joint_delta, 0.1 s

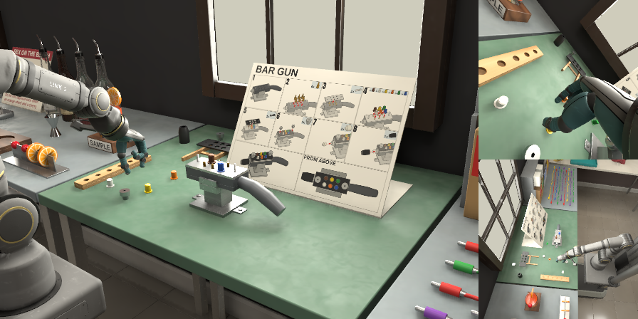R joints 2 -13 13 132 -6 24 12, 422 76 838, 0 -1 -100, 100 7 0, 21, tips 13 16 104, 13 63 106, 6 37 62. Torso joints 365. Base. Camera -268 -822 1284, 72 59 -37, 62 -78 -5

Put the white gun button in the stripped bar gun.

R542511574515425479637501t500500500m500500500 B500500500
